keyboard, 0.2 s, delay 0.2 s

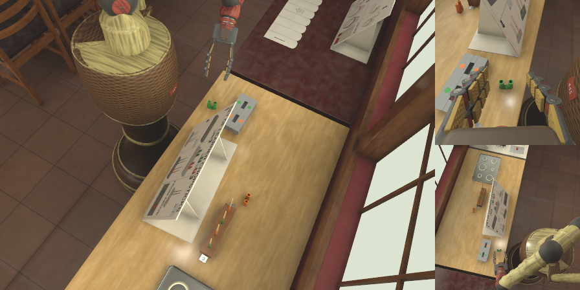R 53 864 779, -17 66 -73, -98 -5 19, 64. Base. Camera 1021, 6 88 47, 100 -7 0

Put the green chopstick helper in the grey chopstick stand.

-
